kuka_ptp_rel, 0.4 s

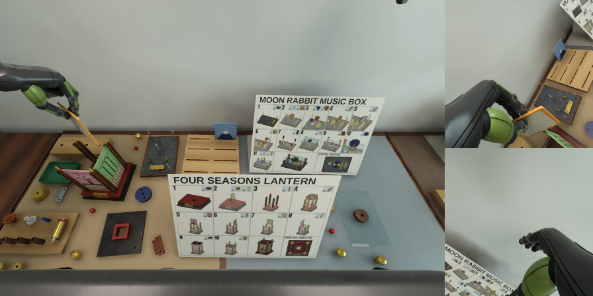R joints 116 48 -73 82 82 -97 32, 530 -289 571, -1 0 -100, 100 0 -1, 96, tips 15 -12 123, 21 106 124, 4 106 125, -13 107 122, -28 104 102. L joints 98 87 -84 111 100 -66 -7, 426 368 356, -2 -1 -100, -86 51 1, 0, tips 15 -40 124, 24 -53 126, 6 -55 125, -10 -43 56, -22 -42 51. Torso joints 475. Base. Head 0 55. Camera 95 1 682, 57 0 -82, 0 -100 0

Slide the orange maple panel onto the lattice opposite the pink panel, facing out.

L: PTP_REL {A1 -1.44, A2 1.53, A3 0.01, A4 0.42, A5 -9.59, A6 2.93, A7 14.57}
